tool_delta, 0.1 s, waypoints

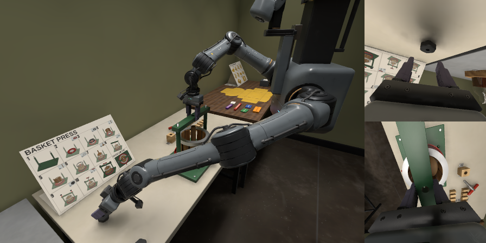R 48 397 876, 0 100 0, -82 1 57, 40. L -324 596 485, -69 71 14, -20 0 -98, 58. Base. Camera 664, -1 44 90, 100 2 0

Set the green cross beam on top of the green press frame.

R500500498498499500460 L529500529501500501500 B500500500
